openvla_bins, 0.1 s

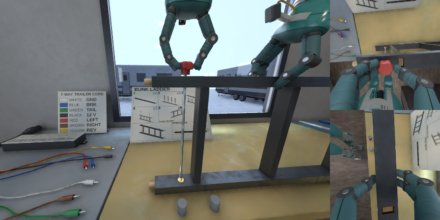R 252 -70 265, -26 91 33, -8 -36 93, 36, tips 0 -25 145, 12 28 146, -12 27 146. L 44 -104 242, 0 97 25, 100 1 -4, 31, tips 0 27 146, 12 -21 147, -12 -20 147. Base. Head 0 14. Camera 296, 0 -97 -24

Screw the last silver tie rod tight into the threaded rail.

128 128 128 128 128 128 42 128 128 128 128 128 128 128 128 128 128 128 128 128 161 136 55 128 128 128 128 129 128 128 125 128 128 128 128 128 128
